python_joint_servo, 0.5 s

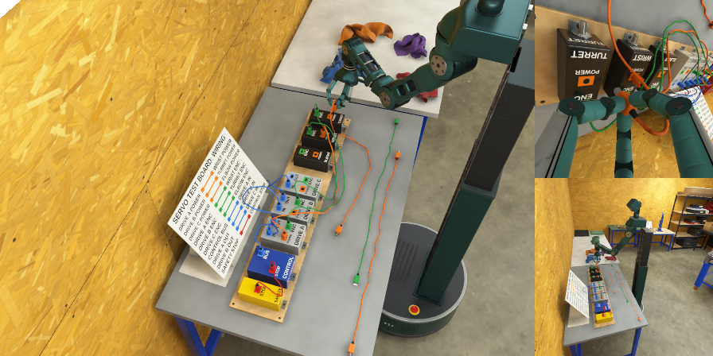R joints 34 28 79 0 -106 -117, 472 -162 157, 9 63 -77, 8 77 64, 9, tips 0 -7 147, 14 8 150, -14 8 150. Torso joints 806. Base. Camera 5 1258 1556, 31 -54 -78, -90 -44 -5
arm.servo_j([0.591, 0.496, 1.373, 0.000, -1.848, -2.040])
arm.gripper.move(0.009)
arm.move_thumb(0.000, -0.007, 0.147)
arm.move_index(0.014, 0.008, 0.150)
arm.move_middle(-0.014, 0.008, 0.150)
torso.move(0.806)
base.move(0.000, 0.000, 0.000)

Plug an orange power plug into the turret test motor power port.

arm.servo_j([0.593, 0.588, 1.106, 0.000, -1.674, -2.039])
arm.gripper.move(0.021)
arm.move_thumb(0.000, -0.007, 0.148)
arm.move_index(-0.025, -0.005, 0.118)
arm.move_middle(0.025, -0.005, 0.118)
